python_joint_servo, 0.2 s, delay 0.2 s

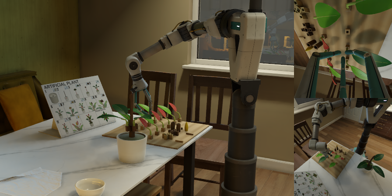R joints 65 76 -94 76 -93 79 -114, 346 -563 94, -32 -6 -95, 40 -91 -8, 16, tips 0 -14 199, 13 7 200, -12 7 199. Torso joints 467. Base. Camera 656 1736 698, -13 -97 -22, -99 13 1
arm.servo_j([1.127, 1.334, -1.641, 1.319, -1.617, 1.381, -1.993])
arm.gripper.move(0.016)
arm.move_thumb(0.000, -0.014, 0.199)
arm.move_index(0.013, 0.007, 0.200)
arm.move_middle(-0.012, 0.007, 0.199)
torso.move(0.467)
base.move(0.000, 0.000, 0.000)

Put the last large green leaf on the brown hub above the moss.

arm.servo_j([1.119, 1.309, -1.655, 1.290, -1.621, 1.370, -2.000])
